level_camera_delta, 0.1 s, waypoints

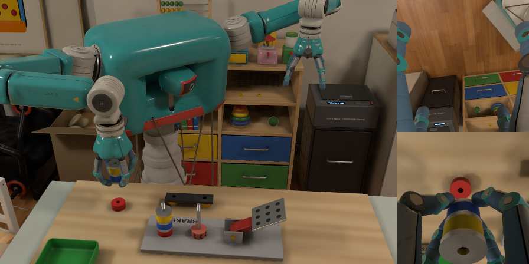R -200 592 818, 0 100 0, 61 0 -79, 29, tips 0 -21 122, 22 0 122, 0 21 122, -21 0 122. L 311 502 1196, 0 100 0, -86 0 -52, 126, tips 0 73 123, 73 0 123, 0 -73 123, -73 0 123. Camera 684, -1 50 87, 100 2 0

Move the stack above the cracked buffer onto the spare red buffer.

R500514500500500500485t500507497i489499496m500489496r510499496 L500500500500499500500
